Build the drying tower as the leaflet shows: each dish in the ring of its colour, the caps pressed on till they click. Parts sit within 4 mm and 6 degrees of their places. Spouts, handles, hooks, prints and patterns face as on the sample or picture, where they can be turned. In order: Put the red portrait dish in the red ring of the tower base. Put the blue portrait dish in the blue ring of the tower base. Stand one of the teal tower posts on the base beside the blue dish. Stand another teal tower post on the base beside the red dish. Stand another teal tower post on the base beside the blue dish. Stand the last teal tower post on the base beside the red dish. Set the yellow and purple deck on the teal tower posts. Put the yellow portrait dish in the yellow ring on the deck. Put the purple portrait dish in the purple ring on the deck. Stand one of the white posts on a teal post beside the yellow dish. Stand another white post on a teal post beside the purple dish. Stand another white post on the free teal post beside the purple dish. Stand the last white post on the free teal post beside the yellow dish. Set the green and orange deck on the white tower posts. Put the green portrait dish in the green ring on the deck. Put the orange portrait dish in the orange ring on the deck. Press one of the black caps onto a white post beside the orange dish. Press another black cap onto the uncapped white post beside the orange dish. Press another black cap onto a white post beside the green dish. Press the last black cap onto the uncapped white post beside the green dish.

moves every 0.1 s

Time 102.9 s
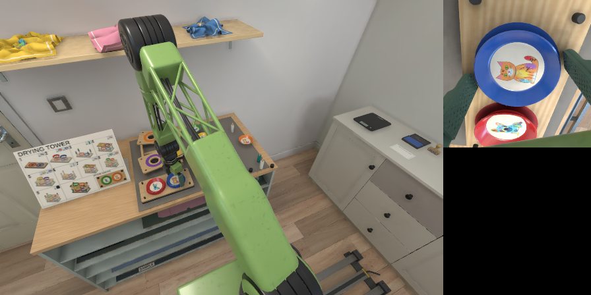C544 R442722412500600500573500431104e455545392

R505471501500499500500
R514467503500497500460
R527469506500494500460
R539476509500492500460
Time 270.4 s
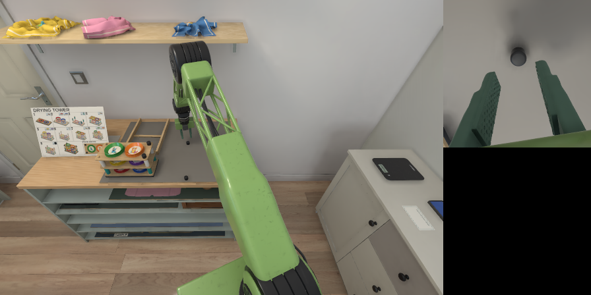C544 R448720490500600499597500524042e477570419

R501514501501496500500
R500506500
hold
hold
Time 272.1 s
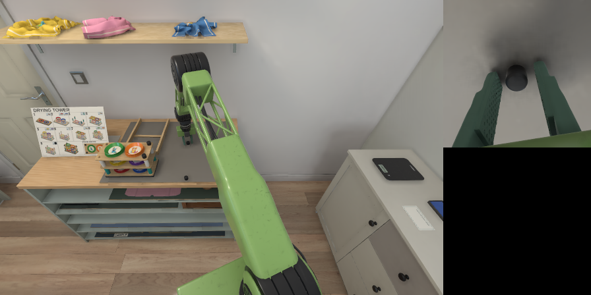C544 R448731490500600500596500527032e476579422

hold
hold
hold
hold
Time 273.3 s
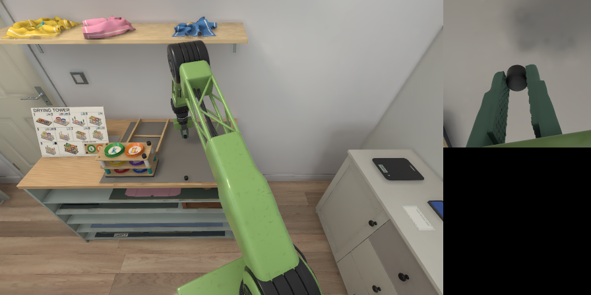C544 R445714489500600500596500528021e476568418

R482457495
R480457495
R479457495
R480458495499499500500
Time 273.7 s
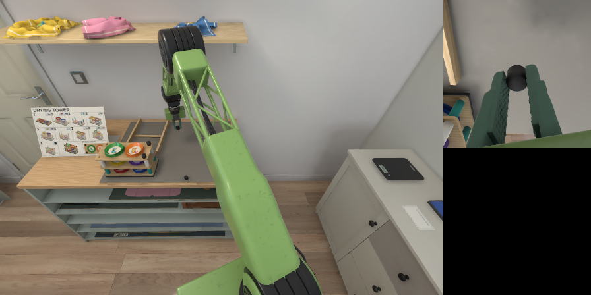C544 R436695487500600500596500528021e473556410

R481463495
R484469496
R489479497
R493487499
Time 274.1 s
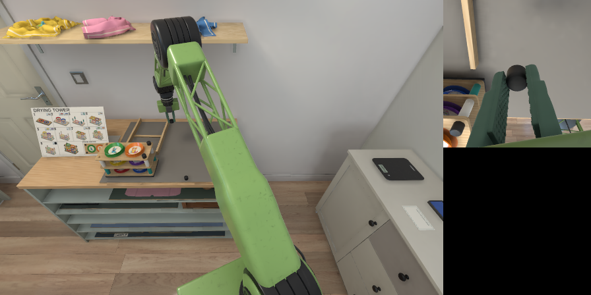C544 R430683485500600500596500529021e471549405

R497495500
R499499500
hold
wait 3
B502504505
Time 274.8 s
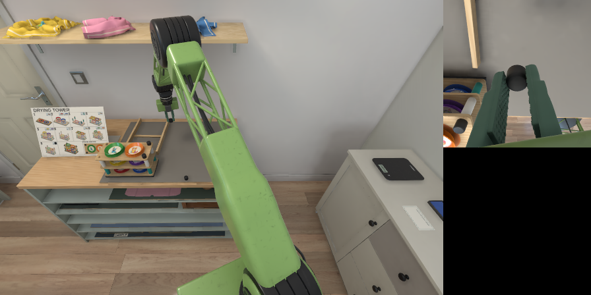C544 R429682485500600500596500529021e470548404

B506515519
B512530536
B519541551
B522545557
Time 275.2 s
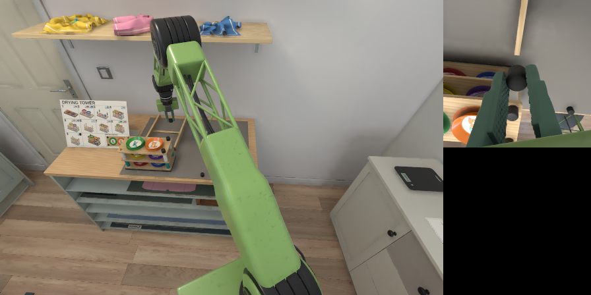C544 R429682485500600500596501529021e470548404

R500500500 B522542554
R501498499501500500500 B520533544
B513520528
hold
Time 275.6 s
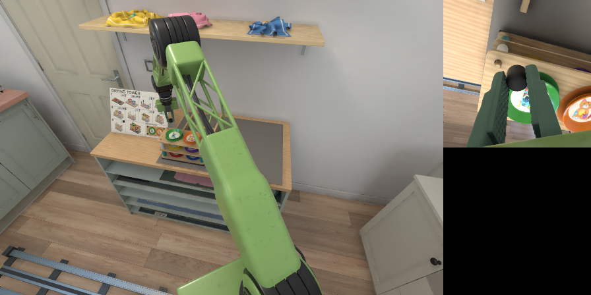C544 R430682485501600500596499529021e471548403

hold
hold
hold
hold
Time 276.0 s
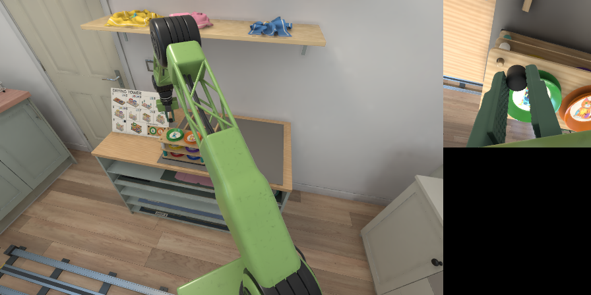C544 R429682485500600500596500529021e470548404

hold
R497496499
R494492498
R491492497
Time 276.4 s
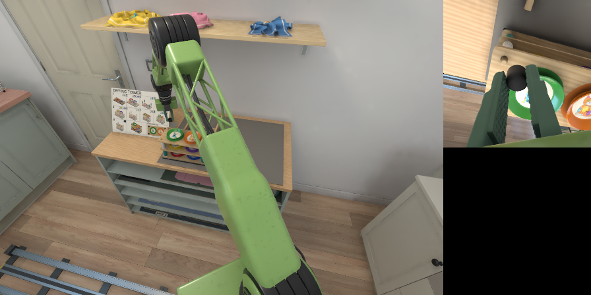C544 R428680485500600500596500529021e470547403

R489496496500499500500
R490507497
R494517498
R497519500
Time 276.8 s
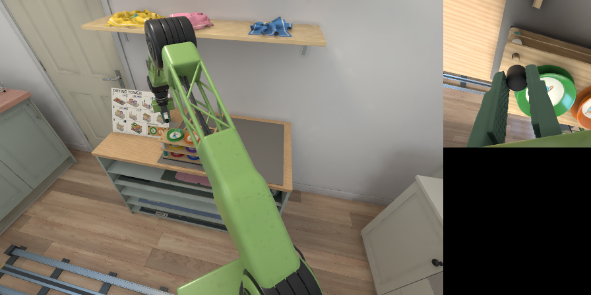C544 R424682484500600500595500530021e467549403

R499514500
R500506499
hold
hold
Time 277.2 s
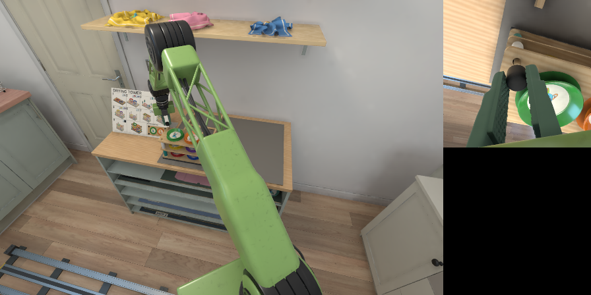C544 R424687483500600500595500530021e466551404

hold
R500505501
R500509501499500500500
R500512500
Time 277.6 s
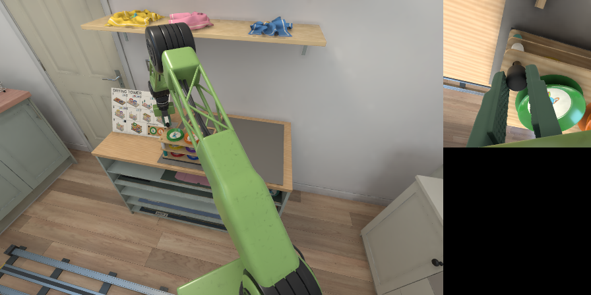C544 R424689484500600500595500530021e466553405

R500512500
R500510500
R500508500
hold
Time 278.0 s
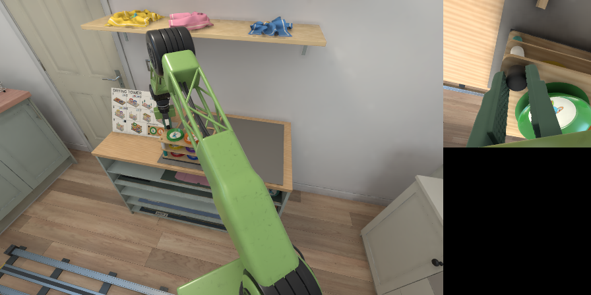C544 R424694483500600499595500530021e465555406

R500501500
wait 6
R501503499
R501505500
R500507500
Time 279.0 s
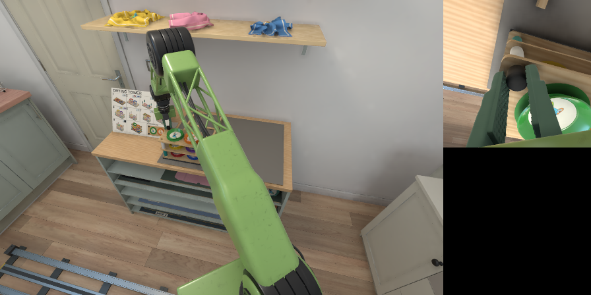C544 R424694484500600500595500530021e465556406

R500511500
R500514500
R500515500
R500516500
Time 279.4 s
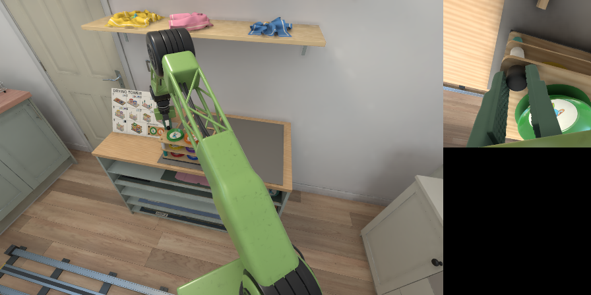C544 R424695484500600500595500530021e465556407

hold
hold
hold
R500508499
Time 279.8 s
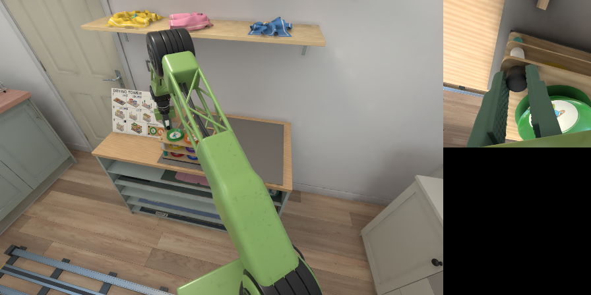C544 R424695484500600500595500530021e465556407

R500502499500500500513
R501501500
R500500500
R500499500
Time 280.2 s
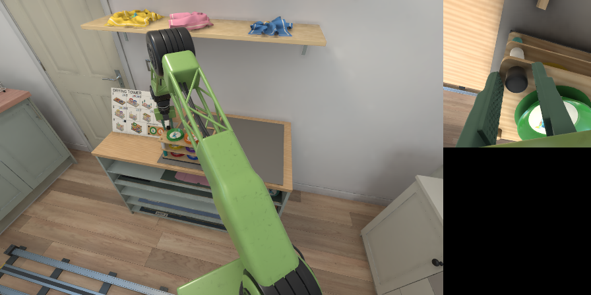C544 R424695483500600500595500530034e465556406

R500498500
R500493500
R501487499
R506479496
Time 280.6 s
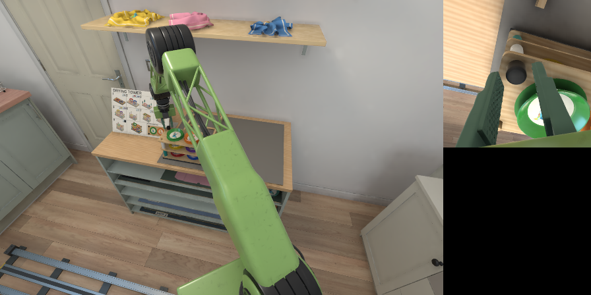C544 R425691483500600500595500530034e466554405

R515475492500501500508
R529478484499502500500
R540484478500503500500
R546492475500504500500
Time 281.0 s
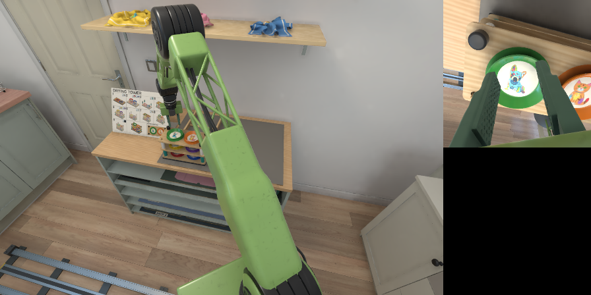C544 R438682475500600500596500526042e473541400

R547497473499504500500
R548500473499503500500
R548501473500503499500
R548502473500504499500
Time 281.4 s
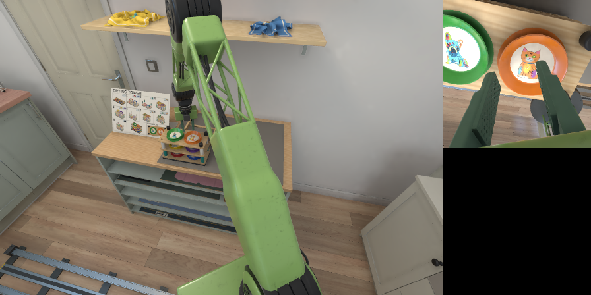C544 R460682463500600500598500521042e485530397

R548502473499504500500
R549502474499504500500
R549502473500504499500
R547502473500503499500
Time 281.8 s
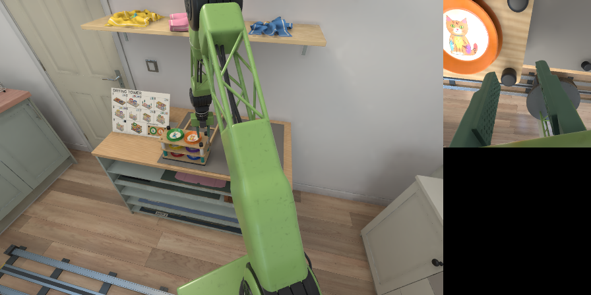C544 R482683451500600500599500515042e498522394

R547501473499503500500
R548502474499504500500
R548505474500504500500
R546511474500503499500
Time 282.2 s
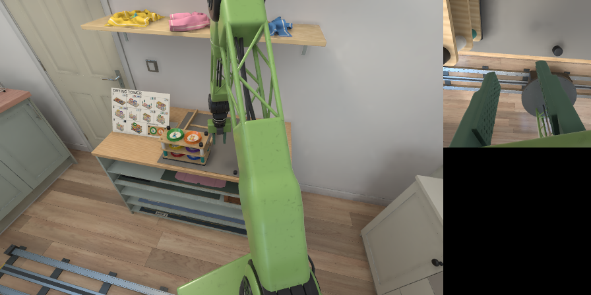C544 R503685439499600500600501510042e511517392

R544519475499503499500
R539530479499503500500
R533539483500503500500
R524546487
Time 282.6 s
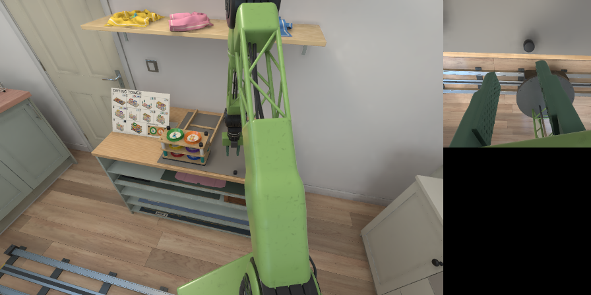C544 R518697431499600500600501506042e522522400

R516549490
R510549494500501500500
R506545497
R502532498
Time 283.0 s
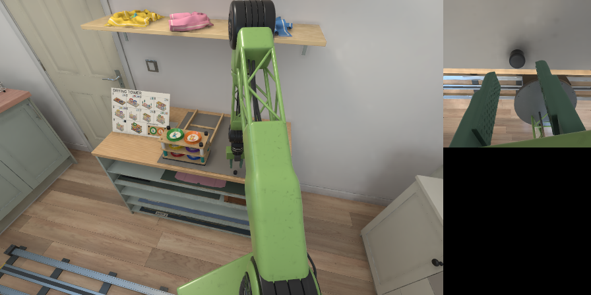C544 R523720428500600500600500504042e525540414

R501519499500500500500
R500509500500500500500
R500503500
hold
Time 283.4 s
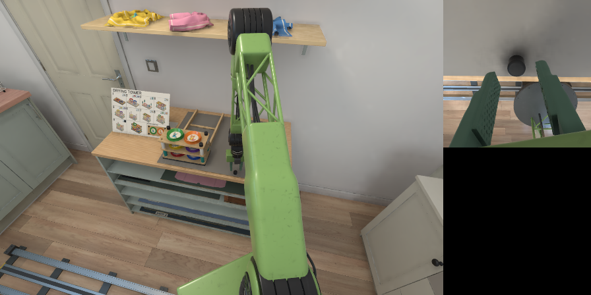C544 R523723428500600500600500504042e524545417

hold
R500504500
R500509500
R499513500
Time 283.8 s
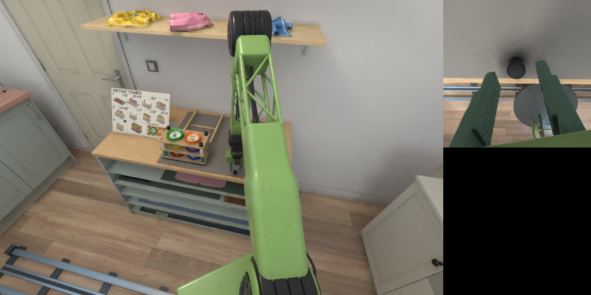C544 R523726428500600500600500504042e524547418

R499515500
R500514500
R501510500
R500505500
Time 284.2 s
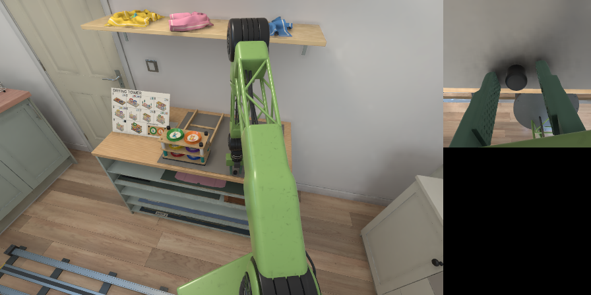C544 R523731428500600500600500504042e524552421

hold
R500500500
R500500500500500500468
R500500500
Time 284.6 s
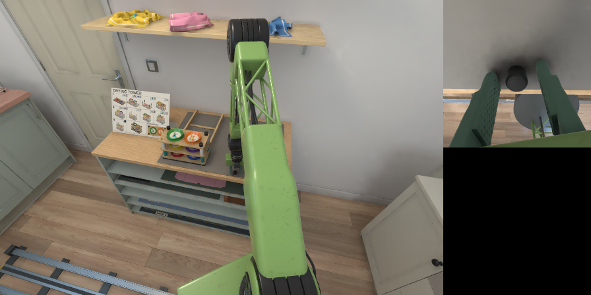C544 R523731428500600500600500504039e524553422

hold
hold
hold
hold
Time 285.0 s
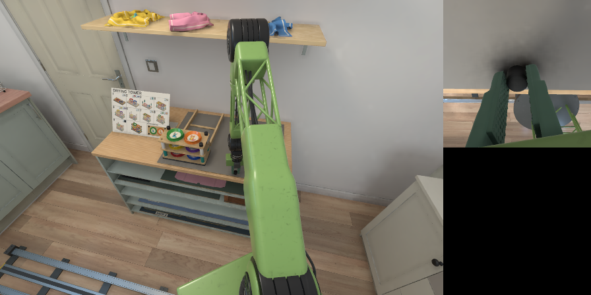C544 R523731428500600500600500504021e524553422

hold
R500499500
R500497500
R500492500
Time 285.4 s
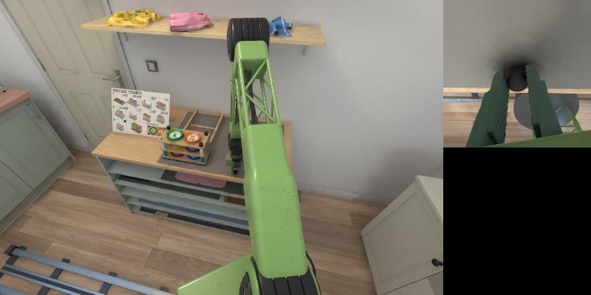C544 R523730428500600500600500504021e524552421

R500486500
R500473500
R499461500
R498453500
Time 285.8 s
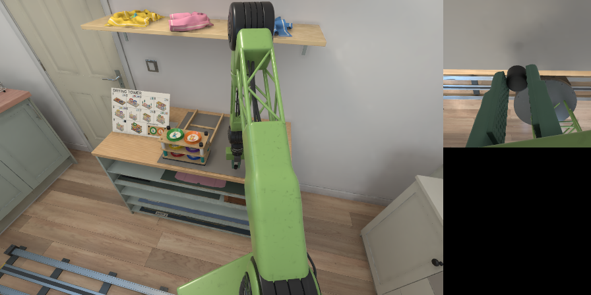C544 R523717428500600500600500504021e524541415

R496449501500501500500
R494448502500502500500
R491449503500502500500
R485453505499503500500
